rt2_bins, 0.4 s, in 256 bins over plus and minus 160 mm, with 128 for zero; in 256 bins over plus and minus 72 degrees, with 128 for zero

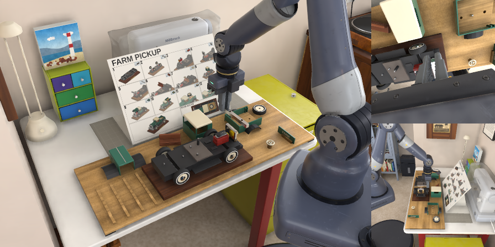R 407 -186 162, 0 0 -100, -54 -84 0, 10. Camera 149 732 822, 31 -73 -61, -92 -39 0

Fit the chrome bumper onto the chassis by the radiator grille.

0 123 123 83 128 128 123 255
